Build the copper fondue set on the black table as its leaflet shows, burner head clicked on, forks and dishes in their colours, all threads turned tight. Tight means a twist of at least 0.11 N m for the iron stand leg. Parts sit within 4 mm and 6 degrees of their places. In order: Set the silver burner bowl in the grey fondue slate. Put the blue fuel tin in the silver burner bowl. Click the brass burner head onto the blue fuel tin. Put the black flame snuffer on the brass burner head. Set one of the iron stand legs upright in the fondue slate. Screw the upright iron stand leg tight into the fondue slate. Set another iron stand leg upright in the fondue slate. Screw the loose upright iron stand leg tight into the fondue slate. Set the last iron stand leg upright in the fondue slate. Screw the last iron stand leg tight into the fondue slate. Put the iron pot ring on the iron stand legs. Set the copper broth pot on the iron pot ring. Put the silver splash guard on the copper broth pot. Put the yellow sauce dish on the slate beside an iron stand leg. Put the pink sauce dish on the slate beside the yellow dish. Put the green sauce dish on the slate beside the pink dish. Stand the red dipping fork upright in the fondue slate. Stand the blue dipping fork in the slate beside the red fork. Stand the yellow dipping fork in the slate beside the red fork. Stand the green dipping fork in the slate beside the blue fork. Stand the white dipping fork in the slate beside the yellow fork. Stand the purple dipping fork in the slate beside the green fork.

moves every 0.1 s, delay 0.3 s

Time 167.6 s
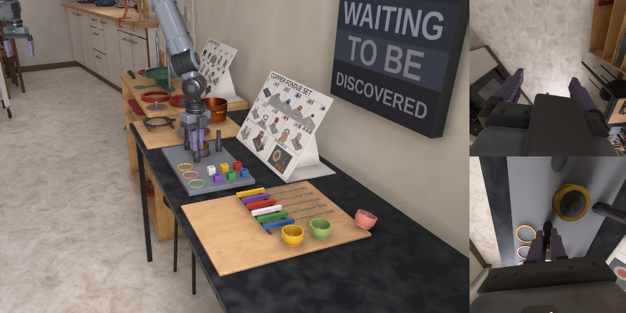C524 R470642580500600500587500549015e437508608 L254596742500600500600500503094e246542655

R500500500500556500500
R500501500500556500500
R500501500500556500500
R500501500500556500500
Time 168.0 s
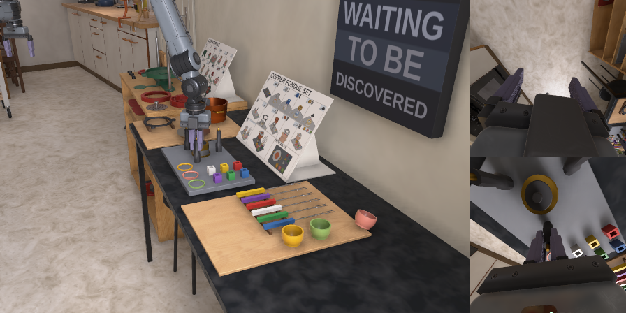C524 R470642580500600500594500465015e436507605 L254596742500600500600500503094e246542655

R500501500500556500500
R500501500500557500500
R500501500500557500500
R500501500500556500500
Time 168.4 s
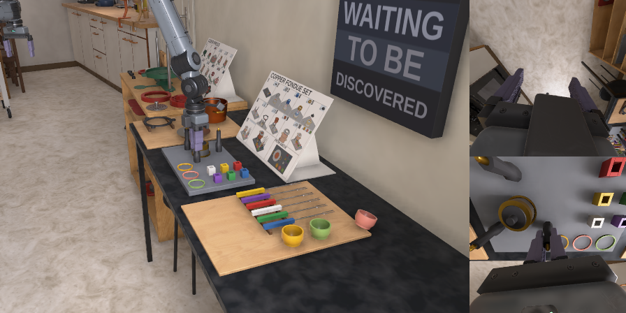C524 R470642580500600500535500406015e435507602 L254596742500600500600500503094e246542655

R500501500500556500500e498500498
R500501500500556500500
R500501500500556500500
R500501500500556500500
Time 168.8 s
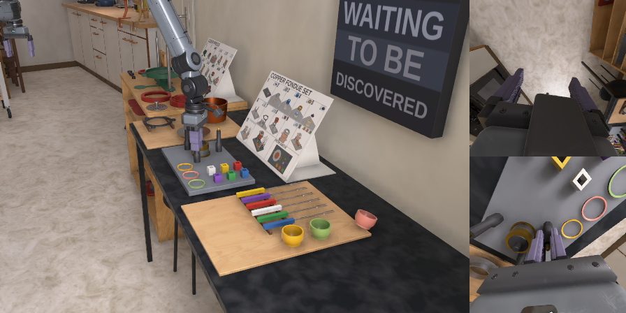C524 R470642580500600500451500413015e434507600 L254596742500600500600500503094e245542655

R500501500500542500500
R500501500500519500500
hold
hold
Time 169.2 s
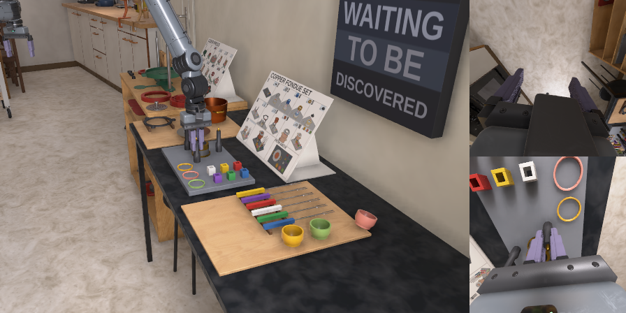C524 R470642580500600500404500472016e432507598 L254596742500600500600500503094e245542655

hold
R500500500500500500513
hold
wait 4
R500497500
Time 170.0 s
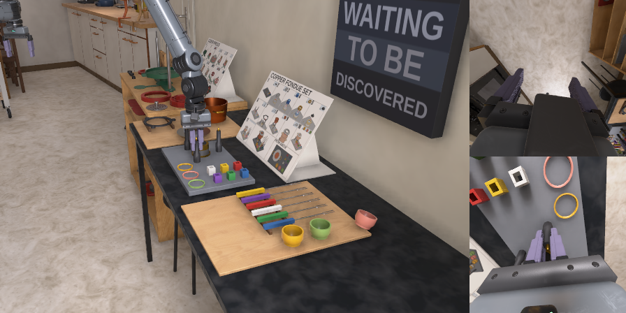C524 R470642580500600500403500476018e432507598 L254596742500600500600500503094e245542655

R500484500500499499500
R500471503500498499500
R496466515500496500500
R488471531500493501500
